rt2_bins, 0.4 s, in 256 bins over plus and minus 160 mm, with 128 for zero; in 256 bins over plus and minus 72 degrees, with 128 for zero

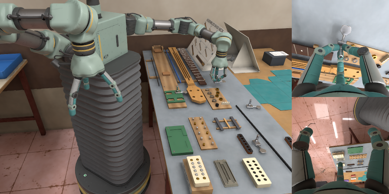R 376 -394 338, 0 0 -100, 0 100 0, 142, tips 0 -82 147, 71 41 147, -71 41 147. L 528 444 58, -1 1 -100, 100 -9 -2, 8, tips 0 13 146, 10 -5 146, -11 -6 146. Base. Camera 831 -778 709, -47 69 -55, 84 55 -2

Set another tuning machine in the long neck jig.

0 128 128 128 128 128 128 0 128 128 128 128 128 128 128 128 128 93 48 137 129 131 127 255 128 126 127 127 128 127 129 129 127 128 128 128
